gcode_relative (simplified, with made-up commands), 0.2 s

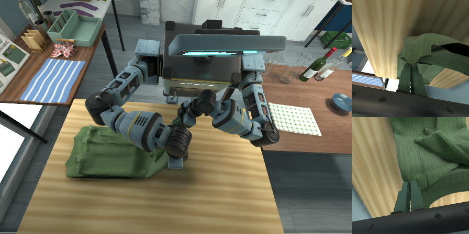R 511 -104 231, 0 0 -100, -100 1 0, 4. L 325 -99 228, -1 -51 -86, 100 -2 0, 3. Base. Camera 700 -147 890, -52 7 -85, -1 100 9

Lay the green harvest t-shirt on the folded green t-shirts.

T1 G91 G1 X0.6 Y-15.3 Z20.5 A2.1 B0.1 C0.0 S1.5
T2 G91 G1 X-0.4 Y-14.6 Z19.5 A2.3 B-0.1 C0.0 S1.0
